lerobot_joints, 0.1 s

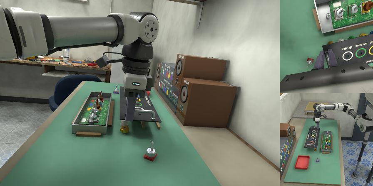R joints 76 96 -78 101 -78 98 -144, 691 -199 85, 0 8 -100, 16 98 8, 15. Torso joints 572. Base. Camera 579 -616 272, 29 92 -27, 95 -27 12
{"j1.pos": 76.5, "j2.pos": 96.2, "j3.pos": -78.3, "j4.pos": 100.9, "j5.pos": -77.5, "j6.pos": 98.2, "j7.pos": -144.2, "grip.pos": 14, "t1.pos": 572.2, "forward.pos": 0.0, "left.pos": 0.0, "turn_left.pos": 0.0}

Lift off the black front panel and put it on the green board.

{"j1.pos": 72.3, "j2.pos": 95.3, "j3.pos": -79.9, "j4.pos": 94.3, "j5.pos": -79.4, "j6.pos": 96.8, "j7.pos": -147.1, "grip.pos": 0, "t1.pos": 572.3, "forward.pos": -0.2, "left.pos": 0.0, "turn_left.pos": 0.0}
